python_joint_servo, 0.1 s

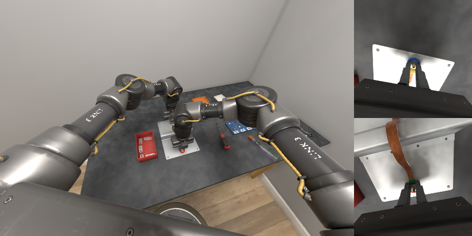R joints 87 -9 -112 83 -68 -2 155, 458 49 14, 2 1 -100, 47 -88 0, 14. L joints 86 3 -117 46 -67 17 -16, 643 143 14, -2 -1 -100, 45 -89 0, 14. Torso joints 735. Base. Camera 128 15 630, 66 12 -74, 18 -98 0
right.servo_j([1.510, -0.165, -1.957, 1.453, -1.184, -0.038, 2.711])
right.gripper.move(0.014)
left.servo_j([1.495, 0.046, -2.047, 0.798, -1.168, 0.290, -0.274])
left.gripper.move(0.014)
torso.move(0.735)
base.move(0.000, 0.000, 0.000)

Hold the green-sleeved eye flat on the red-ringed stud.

right.servo_j([1.510, -0.165, -1.957, 1.452, -1.183, -0.038, 2.710])
right.gripper.move(0.000)
left.servo_j([1.495, 0.046, -2.048, 0.796, -1.168, 0.291, -0.276])
left.gripper.move(0.026)
